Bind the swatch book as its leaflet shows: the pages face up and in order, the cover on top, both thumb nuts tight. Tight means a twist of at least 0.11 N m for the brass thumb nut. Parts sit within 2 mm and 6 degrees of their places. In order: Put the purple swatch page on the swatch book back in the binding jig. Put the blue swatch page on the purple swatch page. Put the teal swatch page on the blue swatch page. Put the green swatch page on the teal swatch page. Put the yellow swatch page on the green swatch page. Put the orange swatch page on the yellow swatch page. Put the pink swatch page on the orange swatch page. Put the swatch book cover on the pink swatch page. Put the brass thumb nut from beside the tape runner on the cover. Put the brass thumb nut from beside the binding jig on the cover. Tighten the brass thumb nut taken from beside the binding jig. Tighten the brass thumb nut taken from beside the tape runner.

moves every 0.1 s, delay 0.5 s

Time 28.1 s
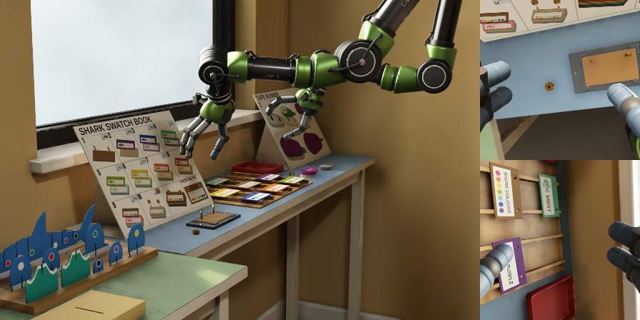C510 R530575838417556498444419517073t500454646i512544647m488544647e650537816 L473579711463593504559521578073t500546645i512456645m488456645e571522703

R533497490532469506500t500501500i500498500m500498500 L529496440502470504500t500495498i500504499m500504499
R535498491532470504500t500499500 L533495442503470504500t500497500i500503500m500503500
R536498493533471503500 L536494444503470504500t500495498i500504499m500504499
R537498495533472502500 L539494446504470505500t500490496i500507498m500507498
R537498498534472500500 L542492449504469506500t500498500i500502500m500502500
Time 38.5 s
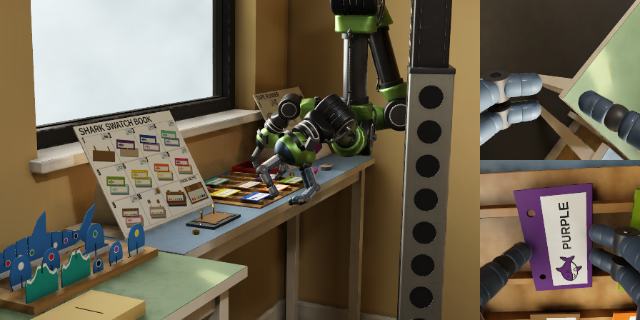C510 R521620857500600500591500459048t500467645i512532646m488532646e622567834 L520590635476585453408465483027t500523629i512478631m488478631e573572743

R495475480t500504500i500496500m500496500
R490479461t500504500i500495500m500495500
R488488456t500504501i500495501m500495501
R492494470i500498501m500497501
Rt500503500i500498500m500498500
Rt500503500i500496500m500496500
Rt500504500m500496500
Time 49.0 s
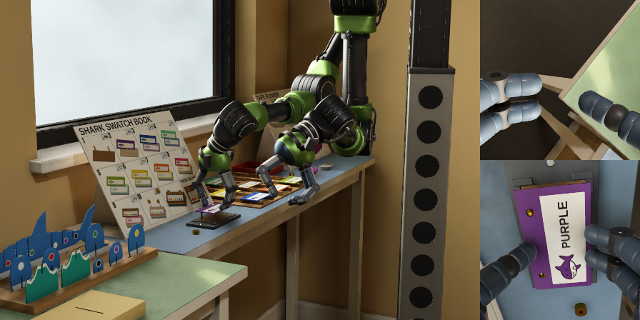C510 R481616732501600500589499454040t500471644i512528646m488528646e550547790 L520590635476585453408465483027t500523629i512478631m488478631e573572743

R501506501
R501513501
R501512501
hold
hold
hold
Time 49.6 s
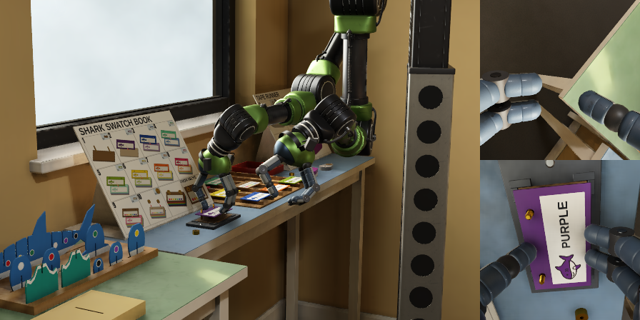C510 R481617732500600500589499454040t500471644i512528646m488528646e550547790 L520590635477585453408466483027t500523629i512478631m488478631e573572743

Rt500508499i500494499m500494499
Rt500503500i500498500m500498500
R501499500t500498501i500502501m500502501
R501499500500500500500t500496501i500503501m500503501
R501492500t500495501i500504501m500504501
R501481501t500495501m500504500
R504473506498500502500t500498500m500502500
R510473517494500506500
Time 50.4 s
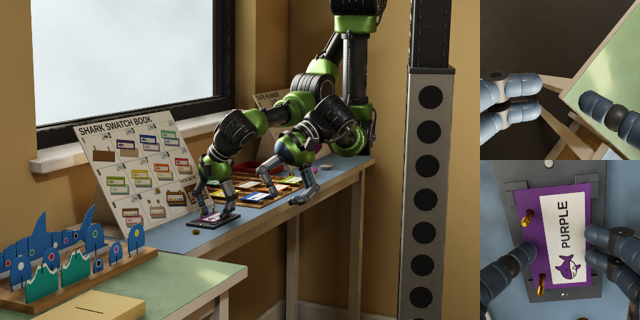C510 R480620732501600500589499454040t500472645i512528646m488528646e550546789 L520590635477585453408466483027t500523629i512478631m488478631e573572743

R516477528491500510500i500500499m500499500
R523486542489500513500
R529495552487500515500
R533502559487500516500
R535504561488500516500
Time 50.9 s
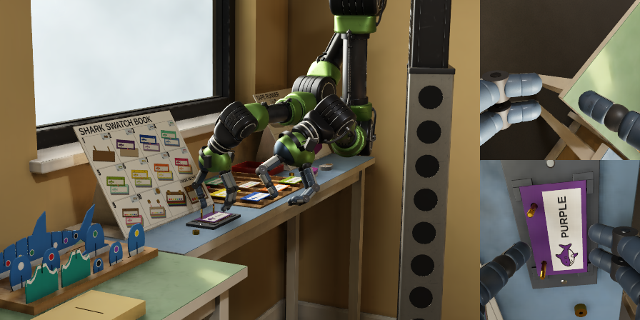C510 R481613733498600497589500454048t500467646i512532647m488532647e553551794 L519591634477585453408466483027t500523629i512478631m488478631e573572743

R534504561496500507500
R533504560505500497500
R531504558512500489500
R529504556514500485500
R526504549514500483500
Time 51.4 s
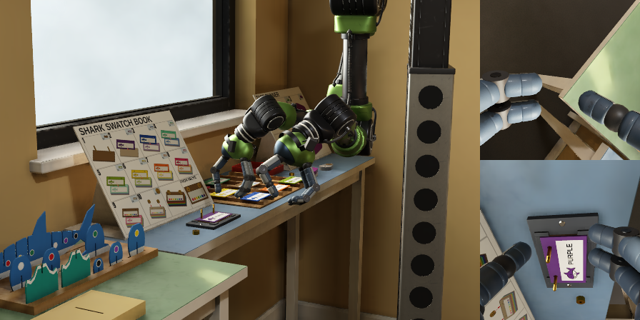C510 R493610755476595479587511453048t500467645i512532646m488531647e577570823 L520590635476585453408465483027t500523629i512478631m488478631e573572743

R521503541513500483500
R515502529510500488500
R510501518
R506501510
hold
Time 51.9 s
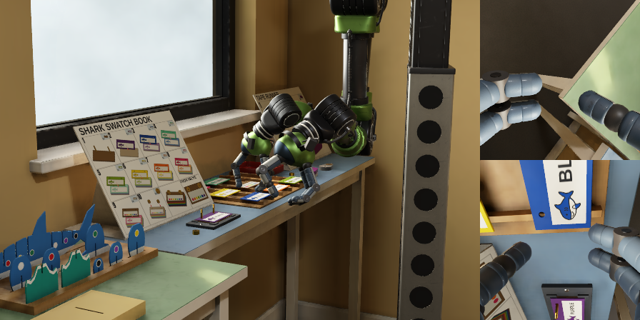C510 R507612780489599491589506454048t500467645i512532646m488531647e588573837 L520591635476585453408465483027t500523629i512478631m488478631e573572743

R502500502
hold
hold
R498505497
R496511493
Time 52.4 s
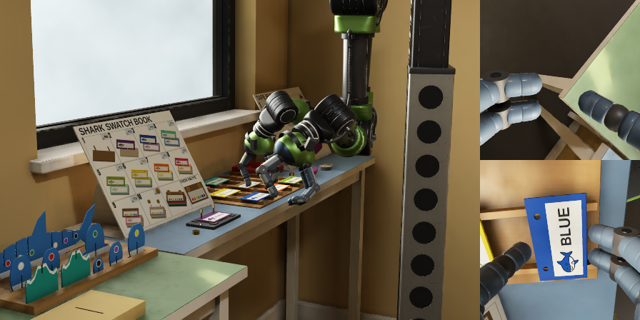C510 R511613788500600500589500454048t500467645i512532646m488531647e589573838 L520590635476585453408465483027t500523629i512478631m488478631e573572743

R496516492
R497517494
R499512497
hold
hold
Rt500501500i500500501
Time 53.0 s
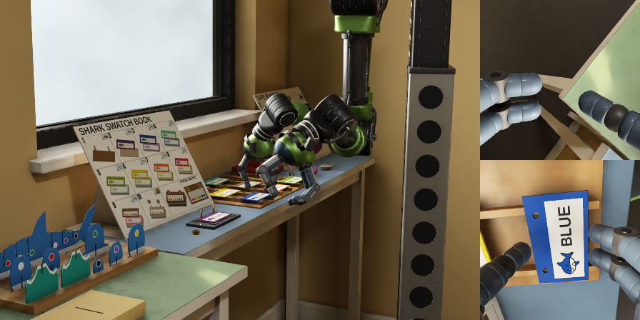C510 R510616786500600500589500454048t500467645i512532646m488531647e588572837 L520590635477585453408465483027t500523629i512478631m488478631e573572743

hold
Rt500504500i500497501m500496500
Rt500512500i500488500m500488500
Ri500488500
Rt500506500i500494500m500495500
Rt500504498i500496498m500496498
R500503501t500509496i500493497m500493497
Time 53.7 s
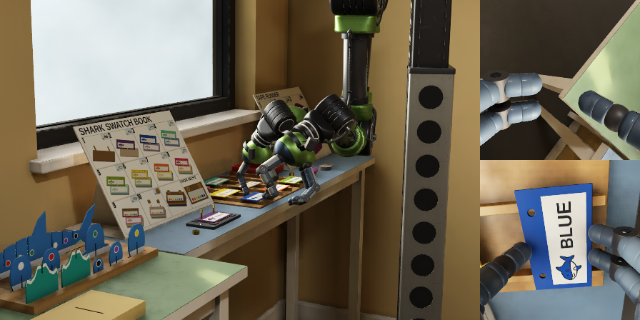C510 R509619785500600500589500454047t500467645i512531647m488531647e588572836 L520590635476585453408465483027t500523629i512478631m488478631e573572743

Rt500512496i500491497m500491497
Rt500511497
hold
hold
hold
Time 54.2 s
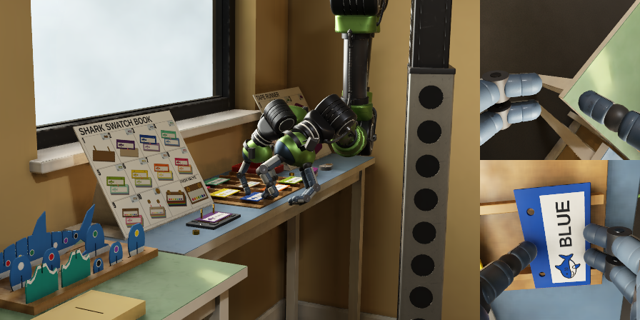C510 R510619785500600500589500454039t500472645i512528647m488528647e588572836 L520590635476585453408465483027t500523629i512478631m488478631e573572743

R500501501
R500499501
R500489500
R498478495
R491476478500500500500
R483483459
R478492445
R475497440
R474499438
R474499439
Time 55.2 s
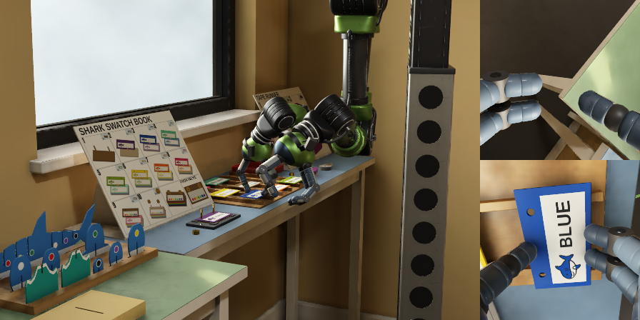C510 R509614784500600500589500454039t500472645i512528647m488528647e585572834 L520590635477585453408466483027t500523629i512478631m488478631e573572743

R475499439
R476499441
R479499449
R483498459
R489498472
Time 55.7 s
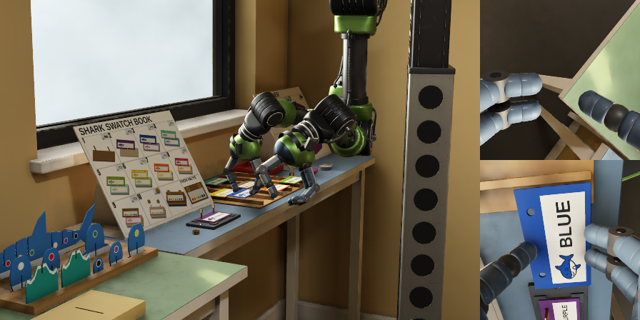C510 R498612759500600501589500454039t500472645i512528647m488528647e568566813 L519591634477585453408466483027t500523629i512478631m488478631e573572743

R494499482
R497499492
hold
hold
hold
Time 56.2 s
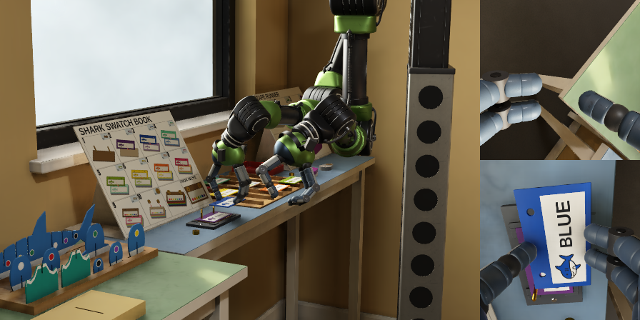C510 R488612736500600501589500454039t500472645i512528647m488528647e556553795 L519591634477585453408466483027t500523629i512478631m488478631e573572743

R494500499
R488500498499501500500
R484501498
R486503499
R491505499500500500500
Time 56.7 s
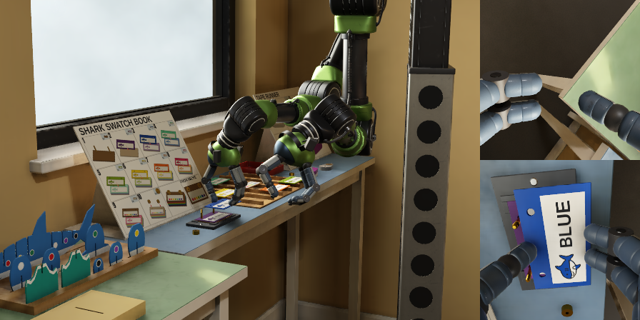C510 R486612733500600500589500454039t500472645i512528647m488528647e555552793 L520590635477585453408466483027t500523629i512478631m488478631e573572743

R496507500
R500508501
R501509501
R501507501
hold
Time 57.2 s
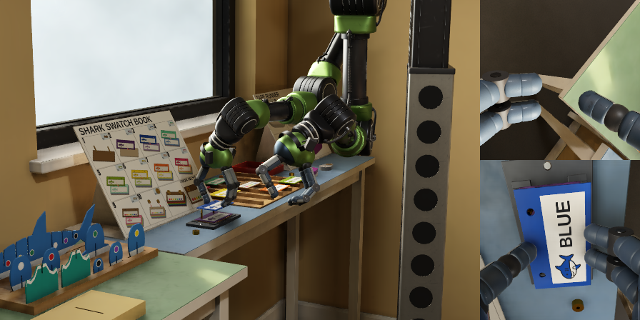C510 R481613732501600499589499453039t500472645i512528647m488528647e551548790 L519591635477585453408466483027t500523629i512478631m488478631e573572743

hold
hold
R501505501
R501510501
R501509501
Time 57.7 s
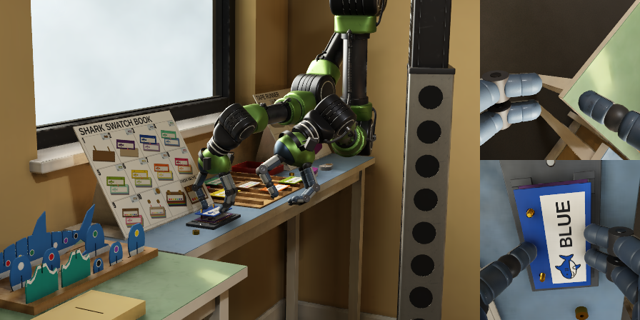C510 R480617732501600500589499454039t500472645i512528647m488528647e550547790 L520590635477585453408466483027t500523629i512478631m488478631e573572743

hold
R501501500
hold
hold
hold
hold
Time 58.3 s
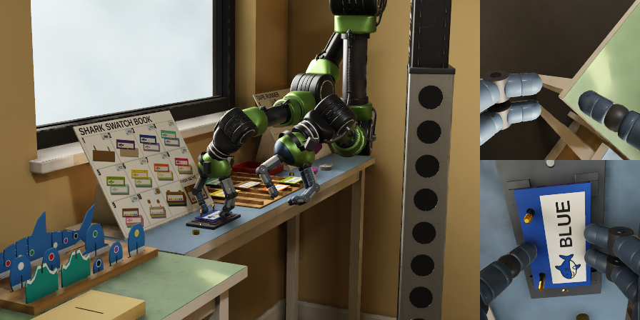C510 R480620732501600500589499454039t500472645i512528647m488528647e550546789 L520590635477585453408466483027t500523629i512478631m488478631e573572743

R501499501t500508498i500494498m500494498
Rt500501500i500499500m500499500
Rt500496500i500503500m500503500
Rt500495500i500504500m500504500
hold
Rt500496500i500502500m500502500
Rt500499500
hold
R501498500
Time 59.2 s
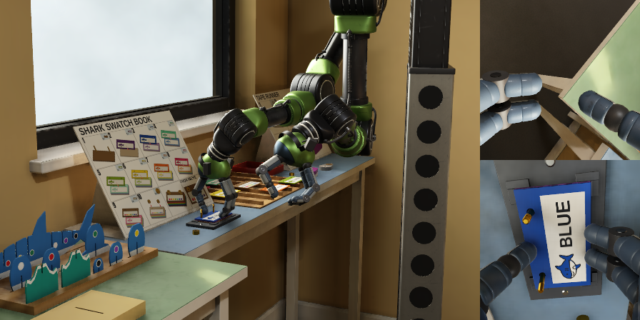C510 R480620732500600500589499454043t500469645i512530647m488530647e550546789 L520590635477585453408466483027t500523629i512478631m488478631e573572743

R501496500
R501486501
R502476503499500500500
R503472514496500504500
R506474528492500509500
R508481545489500513500
R510489557488499515500
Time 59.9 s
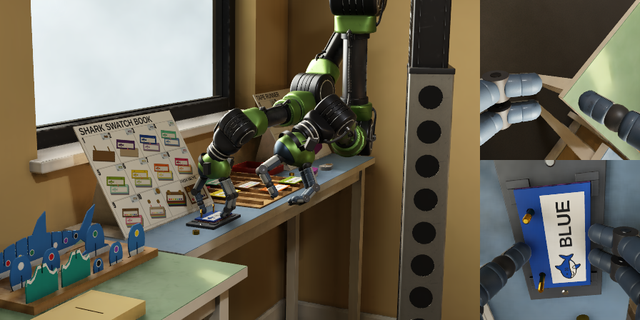C510 R480619732500600500589499454048t500467645i512532647m488532647e550546789 L520590635477585453408466483027t500523629i512478631m488478631e573572743

R511496565489499517500
R512499568489500518500
R512500568490500520500
R512501568491501520500
R512501568494501520500
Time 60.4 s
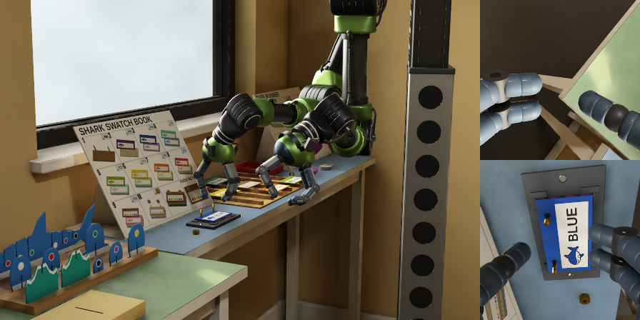C510 R482609742489599489588504454048t500467645i512532647m488532647e562562807 L520591635476585453408466483027t500523629i512478631m488478631e573572743

R512500568497501518500t500501500
R510500567502501512500
R506501566507502503500
R501502565511502494500
R496503565514502488500
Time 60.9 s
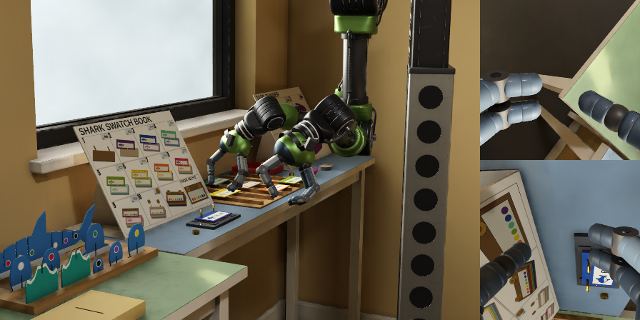C510 R486608771463589475585522452048t500467645i512532647m488532647e588572837 L520590635476585453408465483027t500523629i512478631m488478631e573572743

R492504565514501484500
R488505564513501483500
R486506564510500481500
R484506563508500480500
R485504556506500480500
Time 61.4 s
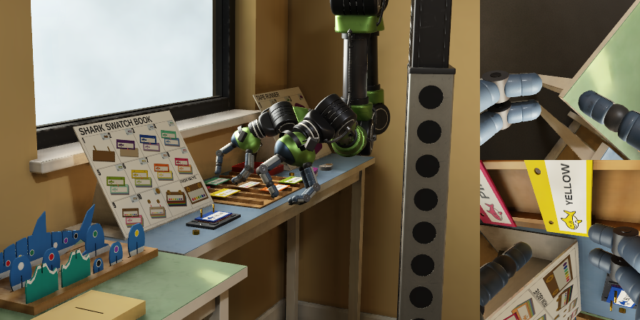C510 R488609801456588482582532452047t500467645i512532647m488532647e602572845 L520590635476585453408465483027t500523629i512478631m488478631e573572743

R488504547505500480500
R492502534503500484500
R495501523
R498500512501500496500
R501500505
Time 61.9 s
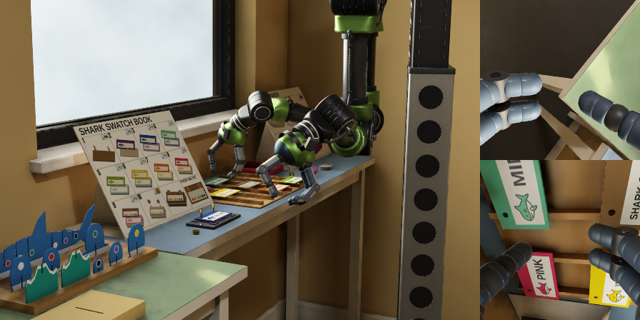C510 R483612830482598497589514456047t500468645i512532647m488532647e590573840 L520590635476585453408465483027t500523629i512478631m488478631e573572743

R501500502500500500500
hold
hold
R500500499
R498505496
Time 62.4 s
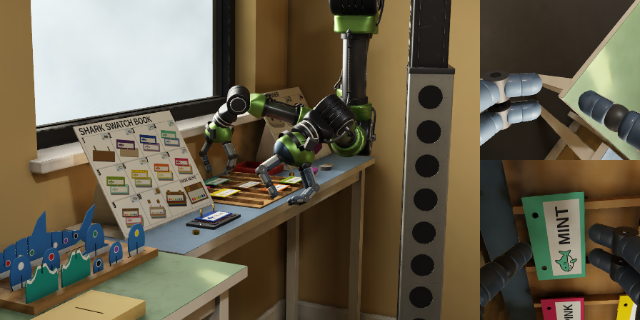C510 R480613842500600500590500456047t500468645i512532647m488532647e581572839 L520590635476585453408465483027t500523629i512478631m488478631e573572743

R497511493
R496516493
R497516494
R499512497
hold
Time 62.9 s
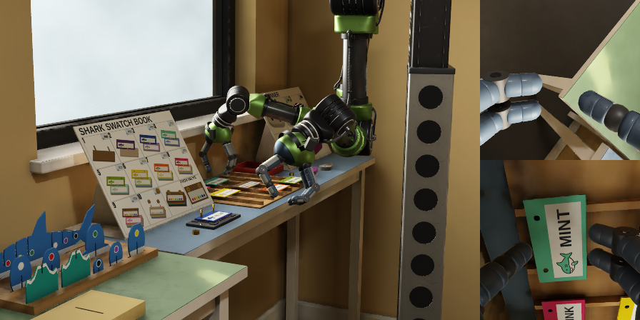C510 R480614842500600500590500456047t500468645i512532647m488532647e581572839 L520590635477585453408466483027t500523629i512478631m488478631e573572743

hold
hold
hold
Rt500508500i500492500m500492500
Rt500511500i500488500m500488500
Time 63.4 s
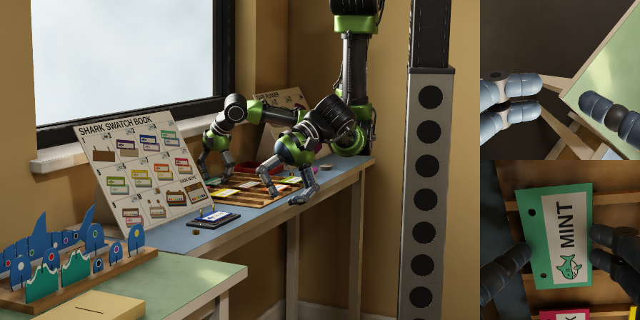C510 R478619839500600500590500456047t500468645i512532647m488532646e580572839 L520590635476585453408465483027t500523629i512478631m488478631e573572743

Rt500511500
Rt500501500i500499500m500499500
Rt500505498i500497498m500497498
Rt500509497i500494498m500494498
Rt500511497i500491498m500491498
Rm500491498
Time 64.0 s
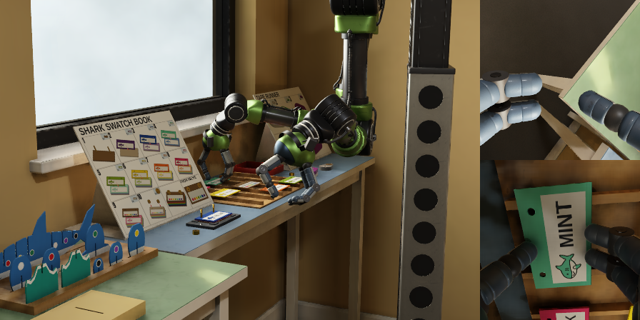C510 R478619839500600500590500456039t500472646i512528647m488528647e580572839 L520590635476585453408465483027t500523629i512478631m488478631e573572743

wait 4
R501501500
hold
R502495500
R502484500
R506477490
R513478472
R520485455
R523492446500501500500
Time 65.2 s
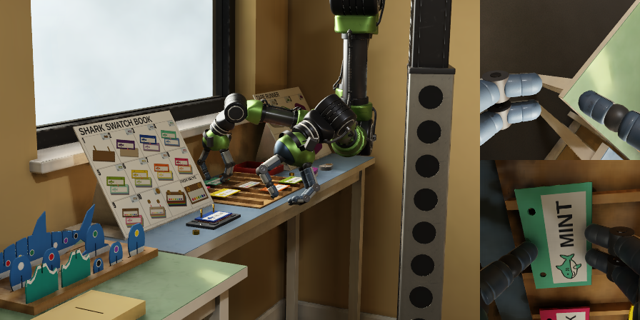C510 R478619839500600500590500456039t500472645i512529647m488529647e579572839 L520590635476585453408465483027t500523629i512478631m488478631e573572743

R525497442
R525500442
R524500441
R521499440
R516499439
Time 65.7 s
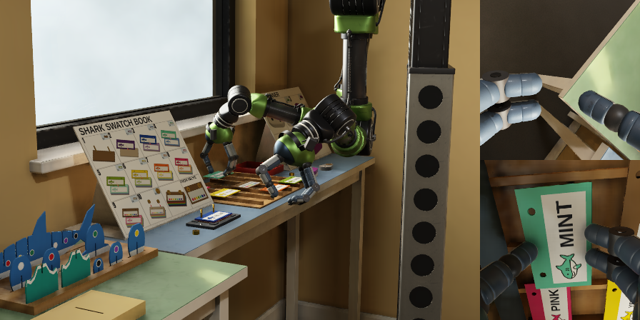C510 R483611828500600500590500456039t500472645i512529647m488529647e582572838 L520590635477585453408465483027t500523629i512478631m488478631e573572743

R510500438
R504500437499501500500
R499500437
R494500437
R492500437
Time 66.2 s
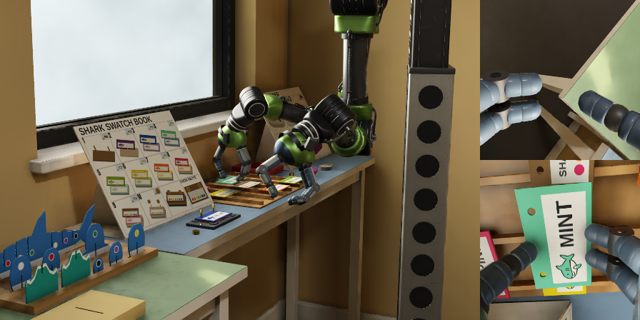C510 R493611802500600501590501455039t500472645i512529647m488529647e582572834 L520590635477585453408466483027t500523629i512478631m488478631e573572743

R492499438
R492499438500501500500
R492499438
R492499439
R493499445499500500500
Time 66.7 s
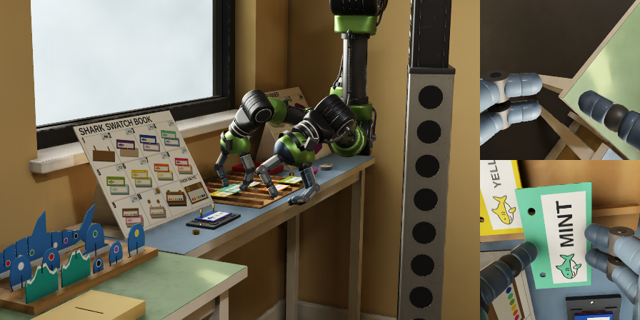C510 R493611773500600500589500455039t500472645i512529647m488529647e571568821 L520590635477585453408466483027t500523629i512478631m488478631e573572743

R495499455
R496499467
R498499479
R499499488
hold
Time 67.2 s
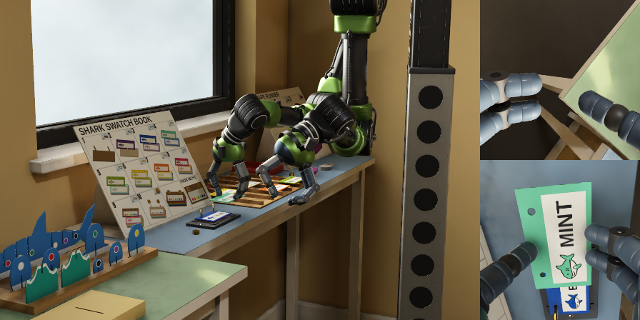C510 R488612745500600501589501454039t500472645i512529647m488529647e559558801 L520591635477585453408466483027t500523629i512478631m488478631e573572743

hold
hold
R494499499
R487500498500500499500
R483501497
